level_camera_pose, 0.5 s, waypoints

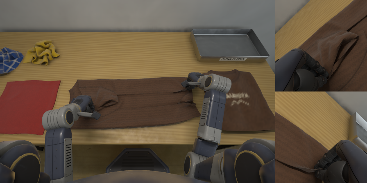R 274 622 380, 0 100 0, 0 0 100, 0, tips 15 41 125, 22 52 126, 3 49 125, -13 47 122, -27 49 110. L -228 613 246, 0 100 0, -1 0 -100, 0, tips 15 -45 124, 23 -55 127, 5 -40 122, -12 -47 121, -28 -49 110. Base. Head 0 60. Camera 1449, 0 87 50, 100 0 0
R568656345500600500500500600000t500500500i500500500m500500500r500500500l500500500 L443653311500600500499500400000t500500500i500500500m500500500r500500500l500500500 B500500500 E500500

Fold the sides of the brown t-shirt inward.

Rt506539478i497475488m502489494r500501500 L443653312t506463477i495528487m500505497l500499500
